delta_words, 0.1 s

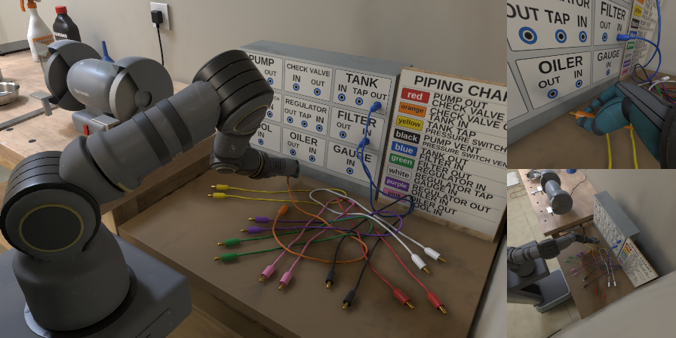R 83 516 848, 21 71 68, 98 -9 -20, 3, tips 16 27 104, 15 48 106, 6 38 53. Base. Camera 550, 0 51 86, 100 1 0

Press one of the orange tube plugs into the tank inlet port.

R right 11 up 54 near 19 cw 4 tipleft 1 close 3t500508498i501490496m500500500 B500500500
